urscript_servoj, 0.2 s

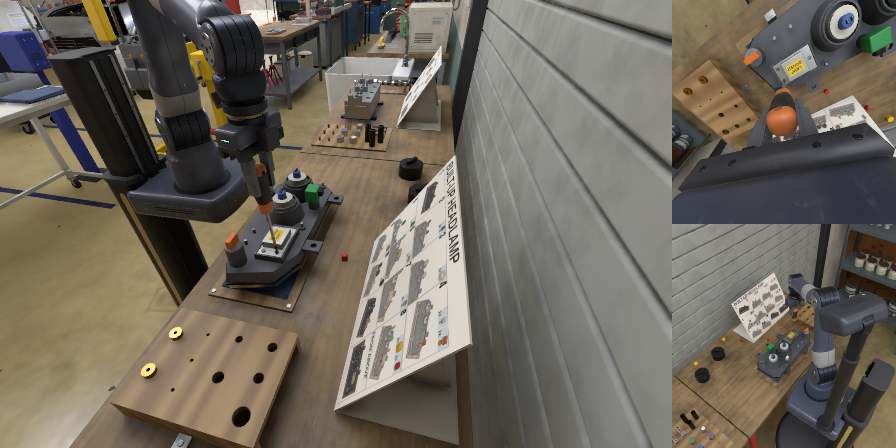R joints 37 22 85 0 73 158, 396 -254 1119, 0 0 -100, 26 96 0, 32. Torso joints 561. Base. Camera 649 -701 1417, -20 76 -63, 97 23 -3
servoj([0.6459, 0.3759, 1.4788, -0.0026, 1.2824, 2.7636])
rq_move(182)
set_torso([0.561])
set_base([0.000, 0.000, 0.0000])

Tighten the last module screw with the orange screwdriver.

servoj([0.6498, 0.3837, 1.4696, 0.0001, 1.2920, 2.2791])
rq_move(255)
set_base([0.000, 0.000, -0.0002])
